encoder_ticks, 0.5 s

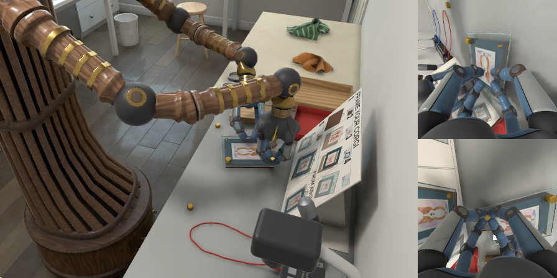R joints 20 58 -66 62 51 -92 -95, 822 -133 44, 0 1 -100, -63 78 1, 13, tips 0 -17 178, 16 0 179, 0 16 179, -16 1 178. L joints 40 47 -84 87 78 -54 0, 731 -41 50, 17 -73 -67, -78 31 -54, 27, tips 0 23 178, 23 0 179, 0 -24 178, -24 0 179. Torso joints 360. Base. Camera 772 -1023 822, -14 76 -63, 98 20 2
2277,2708,1292,2752,2632,997,966,13,0,-17,178,16,0,179,0,16,179,-16,1,178,2508,2579,1095,3033,2931,1438,2042,27,0,23,178,23,0,179,0,-24,178,-24,0,179,360,0,0,2048

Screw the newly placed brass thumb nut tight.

2248,2666,1393,2749,2546,958,1592,0,0,-10,175,4,0,172,0,3,172,-5,0,173,2503,2575,1093,3020,2935,1438,2036,36,0,32,182,24,0,179,0,-24,179,-46,13,185,360,0,0,2048
